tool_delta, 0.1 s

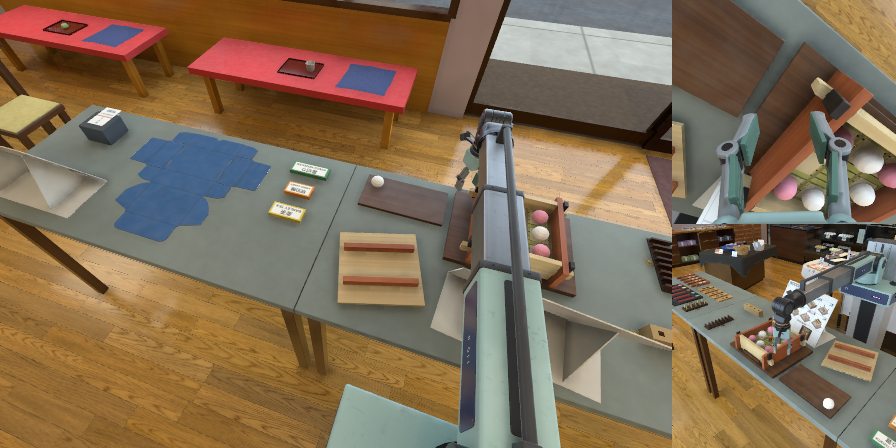R 427 758 745, 1 100 0, 95 -1 30, 52. Base. Camera 886, 0 79 61, 100 0 0

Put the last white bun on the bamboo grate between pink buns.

R555434499501500486508
